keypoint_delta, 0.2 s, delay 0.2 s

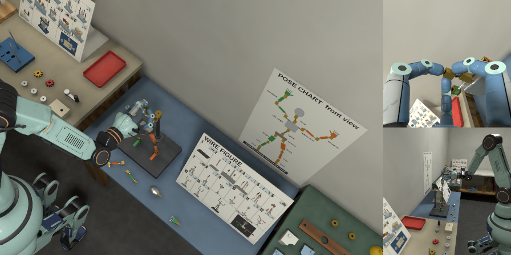R -53 1124 636, 62 7 78, -5 100 -5, 17, tips 0 -15 133, 16 7 133, -15 7 133. Base. Camera 2192, 8 89 44, 100 -9 0

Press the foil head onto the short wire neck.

R496499495500505499500496499t500499500i498501500m501501500
